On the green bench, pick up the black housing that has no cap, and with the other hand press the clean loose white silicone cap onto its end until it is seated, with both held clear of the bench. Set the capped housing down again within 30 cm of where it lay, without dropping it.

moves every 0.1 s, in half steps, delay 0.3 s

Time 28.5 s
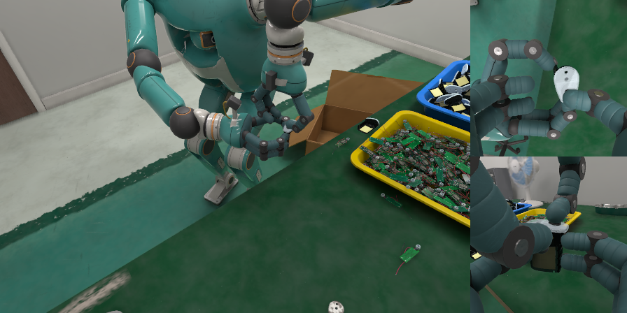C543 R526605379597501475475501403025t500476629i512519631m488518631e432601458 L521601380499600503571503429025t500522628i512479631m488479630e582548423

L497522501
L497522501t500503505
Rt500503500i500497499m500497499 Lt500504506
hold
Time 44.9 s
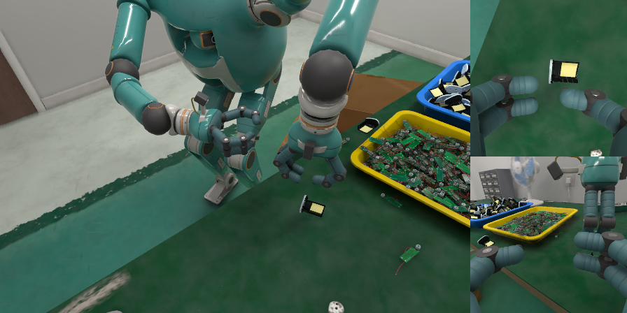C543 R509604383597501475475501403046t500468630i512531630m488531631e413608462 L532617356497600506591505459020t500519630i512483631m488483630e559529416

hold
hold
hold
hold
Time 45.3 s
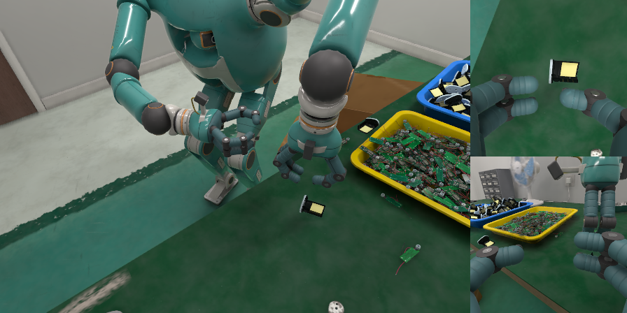C543 R509604383597501475475501403046t500468630i512531630m488531631e413608461 L532617356497600506591505458020t500519630i512483631m488483630e559529416

hold
hold
hold
hold
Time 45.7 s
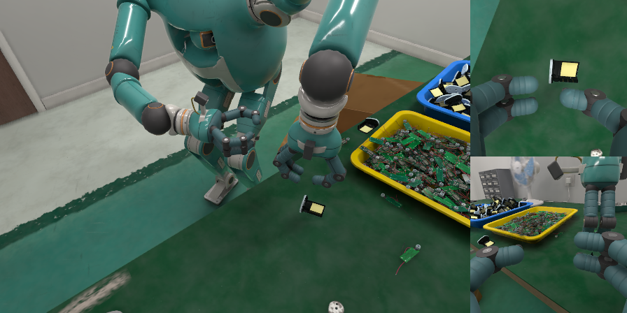C543 R509604383597501475475501403046t500468630i512531630m488531631e413608461 L532617356497600506591505458020t500519630i512483631m488483630e559529416

done
